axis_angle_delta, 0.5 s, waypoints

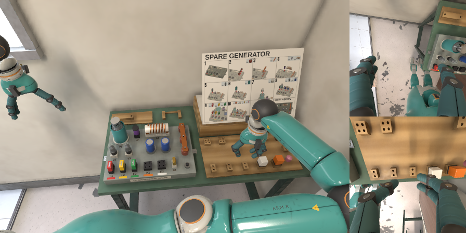R 327 -490 930, -1 -1 -100, -8 -100 1, 38, tips 0 -28 145, 12 27 146, -12 27 146. L 507 216 1110, 0 0 -100, 0 -100 0, 126, tips 0 75 145, 12 -74 147, -12 -74 147. Base. Camera -43 -159 1621, 65 -10 -75, -17 -99 -1

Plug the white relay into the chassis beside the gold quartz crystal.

right position: -1.1 -7.8 -1.4; rotation: 0.76 0.04 0.65 0.6; gripper: 3.8; thumb: 0.0 0.1 -0.1; index: 0.0 0.0 0.0; middle: 0.0 0.0 0.0
left position: 0.0 0.0 0.0
base: 0.0 0.0 0.0
